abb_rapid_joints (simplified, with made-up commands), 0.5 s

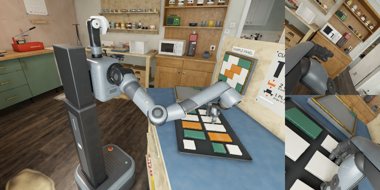R joints -13 60 45 84 89 -95 -58, 363 -651 20, 2 0 -100, 82 57 1, 53, tips 16 11 123, 27 81 125, 6 79 125, -13 40 66. L joints -18 36 32 135 -118 40 -107, 492 278 211, 67 -73 -15, -74 -67 -7, 96, tips 17 13 122, 29 -106 123, 6 -107 125, -18 -107 121. Torso joints 583. Base. Camera -432 -787 509, 68 58 -45, 66 -75 2
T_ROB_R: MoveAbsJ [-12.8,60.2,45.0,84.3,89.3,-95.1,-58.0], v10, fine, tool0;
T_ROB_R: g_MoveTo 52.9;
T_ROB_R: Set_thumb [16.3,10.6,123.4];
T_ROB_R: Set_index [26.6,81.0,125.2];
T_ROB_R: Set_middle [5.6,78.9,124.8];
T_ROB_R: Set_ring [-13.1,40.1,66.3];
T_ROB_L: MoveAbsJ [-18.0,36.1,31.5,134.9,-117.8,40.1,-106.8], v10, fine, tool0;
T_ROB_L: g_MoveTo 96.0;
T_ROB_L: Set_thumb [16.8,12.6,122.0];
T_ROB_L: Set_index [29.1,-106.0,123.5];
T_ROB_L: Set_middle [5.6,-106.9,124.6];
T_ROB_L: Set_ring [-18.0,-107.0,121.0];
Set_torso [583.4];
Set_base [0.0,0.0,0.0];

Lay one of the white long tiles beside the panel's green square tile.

T_ROB_R: MoveAbsJ [-12.6,59.9,44.7,83.7,89.3,-94.8,-58.4], v10, fine, tool0;
T_ROB_R: g_MoveTo 46.5;
T_ROB_R: Set_thumb [16.4,11.5,123.5];
T_ROB_R: Set_index [26.2,71.6,124.4];
T_ROB_R: Set_middle [5.6,76.2,124.4];
T_ROB_R: Set_ring [-13.2,40.4,66.3];
T_ROB_L: MoveAbsJ [-17.7,36.1,31.4,135.0,-118.3,40.4,-106.3], v10, fine, tool0;
